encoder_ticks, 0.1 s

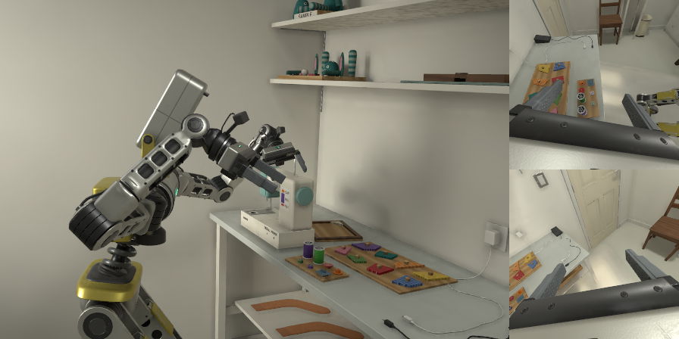R joints 71 106 -22 119 -93 80 32, 357 -473 423, 83 -24 -49, -27 -96 2, 110. L joints 62 45 -12 90 -79 100 -47, 488 239 317, 28 -77 -57, -96 -18 -23, 110. Torso joints 321. Base. Camera 223 -1586 646, 8 98 -17, 100 -7 3
2855,3258,1802,3396,986,2957,2416,110,2757,2559,1910,3073,1144,3185,1518,110,321,0,0,2048

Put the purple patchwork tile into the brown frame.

2854,3258,1803,3397,986,2958,2417,110,2757,2559,1910,3073,1144,3186,1517,110,321,24,1,2132
